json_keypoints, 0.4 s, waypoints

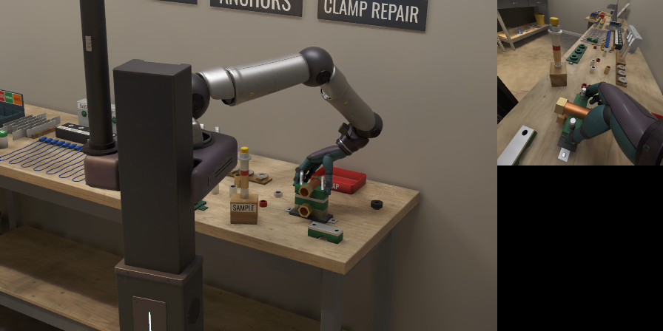R 492 -200 92, -46 10 -88, 21 98 0, 86, tips 14 -1 126, 21 99 125, 4 100 125, -12 94 121, -28 94 107. Base. Camera -1503 -717 969, 88 31 -37, 34 -94 0
{"arm": {"points": [547.2, -212.0, 198.1, 480.5, -252.0, 92.4, 503.1, -148.2, 92.2], "thumb": [13.9, -1.4, 125.7], "index": [21.1, 99.5, 125.2], "middle": [4.2, 100.3, 125.4], "ring": [-12.1, 94.4, 121.2], "little": [-27.9, 94.5, 106.9]}, "base": [0.0, 0.0, 0.000]}

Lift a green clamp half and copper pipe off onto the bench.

{"arm": {"points": [547.7, -212.0, 205.8, 482.6, -244.6, 100.0, 502.1, -155.3, 100.0], "thumb": [16.4, 47.3, 121.8], "index": [20.3, 67.4, 126.2], "middle": [4.4, 83.0, 125.3], "ring": [-12.1, 94.2, 121.3], "little": [-28.0, 94.7, 106.8]}, "base": [0.1, 0.2, 0.000]}
